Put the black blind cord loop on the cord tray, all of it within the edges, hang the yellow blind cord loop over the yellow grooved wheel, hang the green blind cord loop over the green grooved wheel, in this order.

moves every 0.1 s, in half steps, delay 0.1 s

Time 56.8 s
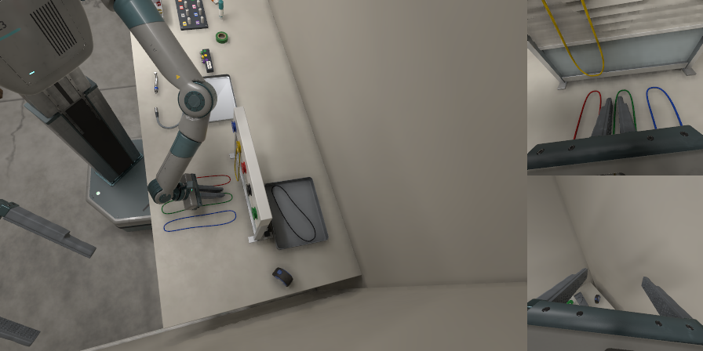C567 R438622253584539462451525417128e384537340 L487784348574564522528500404013e469683388

hold
L499502504499500502497
hold
L499502504499500502497
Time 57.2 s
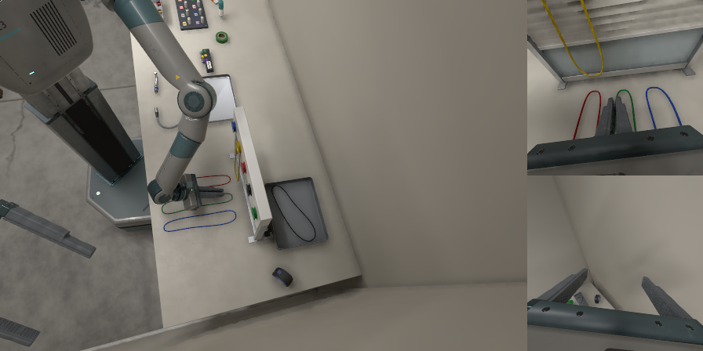C567 R438622253584539462451525417128e384537340 L487784348574564522528500404006e468684388

hold
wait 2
L499486504
L499468504500502500507
L495436496499506497500
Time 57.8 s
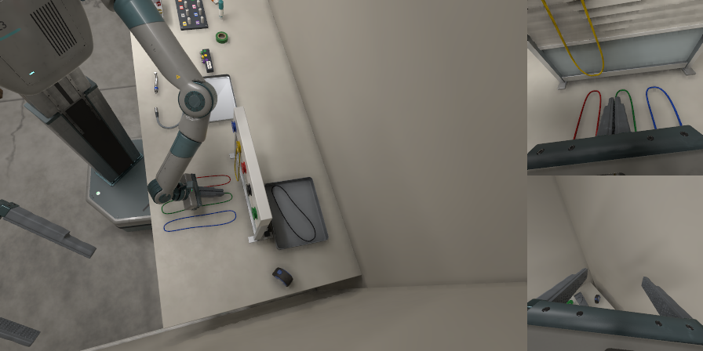C567 R438622253584539462451525417128e384537340 L487783348574564522528500404002e469683388

L490408486500512494500
L484384475499520491500
L479372465500526487500e525418473
L477364458499530485500
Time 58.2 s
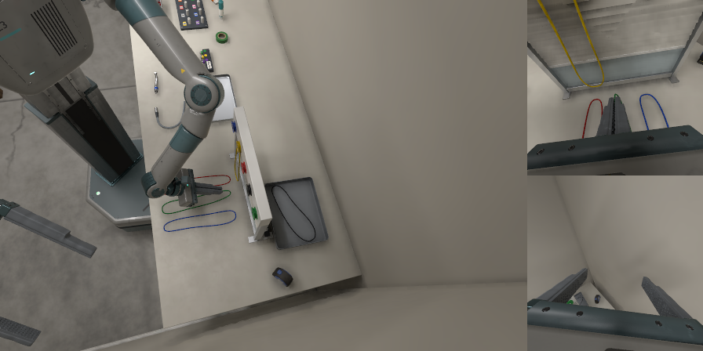C567 R439622253584539462451525417128e384537340 L486769345577562515521499402002e474676388

L479364452499532485500
L487364447500532483500
L498364442500534483500
L509368435500534483500e510398472
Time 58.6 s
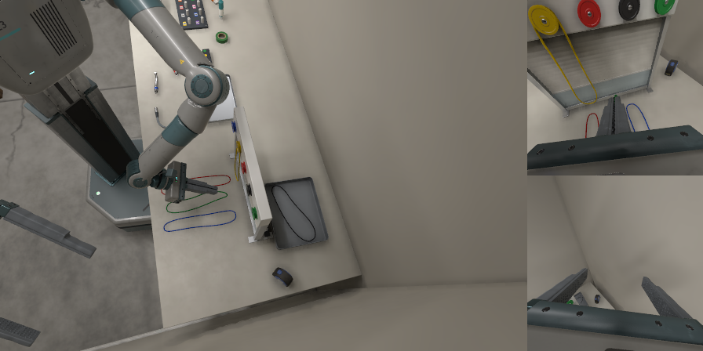C567 R438622253584539462451525417128e384536340 L483748337583556501503497400002e477662383

L517370430499534485500
L525376424499532485500
L531378420498532487500
L536380419498532487500
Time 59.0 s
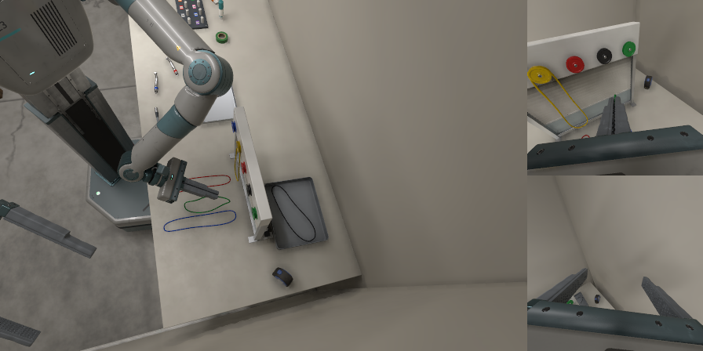C567 R438622253584539462451525417128e384537340 L486728326586549485484497401002e479646379

L538384418498532487500e509396499
L539388423498530487500
L537398428498528487500
L527416442500522489500
